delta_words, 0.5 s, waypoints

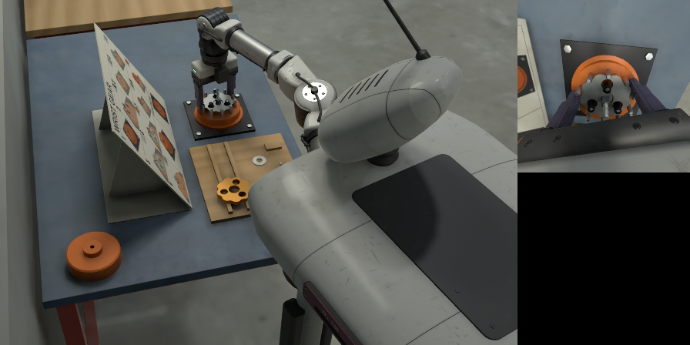R -94 1154 1518, 0 100 0, 84 0 55, 81. Base. Camera 1208, 1 68 73, 100 -2 0

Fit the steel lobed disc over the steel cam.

R down 4 tipaway 0 open 15
